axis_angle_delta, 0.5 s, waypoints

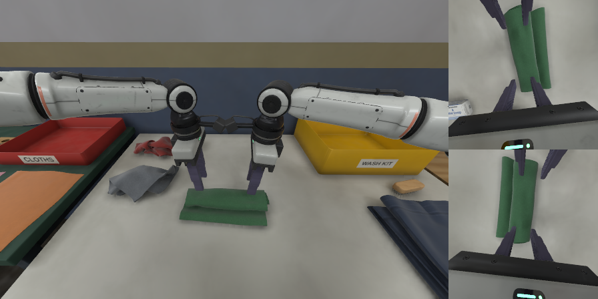R 500 -80 81, 6 8 -99, 99 -10 5, 40. L 516 71 80, 4 -9 -99, -99 10 -5, 40. Base. Head 0 36. Camera 158 0 449, 81 0 -58, 0 -100 0

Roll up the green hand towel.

right position: -7.2 0.8 -2.1; rotation: 0.00 -0.72 0.69 2.8; gripper: 3.0
left position: -7.8 0.9 -2.1; rotation: 0.00 -0.72 0.69 2.6; gripper: 3.0
base: 0.0 0.0 0.0
head: -0.1 0.0
